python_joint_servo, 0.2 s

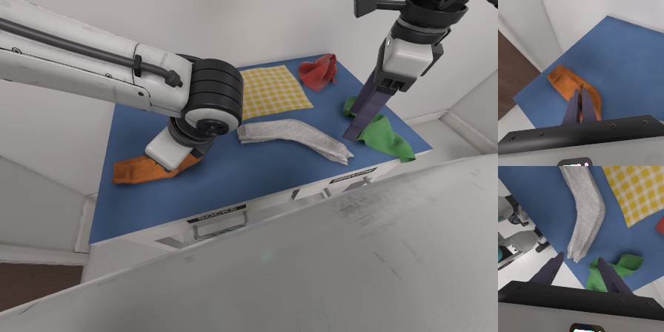R joints 110 79 -88 123 -74 105 2, 336 -345 862, 0 0 -100, 71 -71 0, 84. L joints 116 2 -109 112 88 -99 -32, 419 80 821, 46 46 -76, 70 -71 0, 6. Torso joints 183. Base. Head -19 58. Camera 135 -22 1137, 50 -17 -85, -32 -95 0
right.servo_j([1.914, 1.376, -1.534, 2.152, -1.300, 1.840, 0.027])
right.gripper.move(0.084)
left.servo_j([2.031, 0.041, -1.910, 1.954, 1.532, -1.729, -0.552])
left.gripper.move(0.006)
torso.move(0.183)
base.move(0.000, 0.000, 0.000)
head.move(-0.327, 1.014)

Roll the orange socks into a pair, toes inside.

right.servo_j([1.914, 1.375, -1.533, 2.151, -1.300, 1.841, 0.028])
left.servo_j([2.050, 0.086, -1.870, 1.944, 1.588, -1.697, -0.617])
left.gripper.move(0.007)
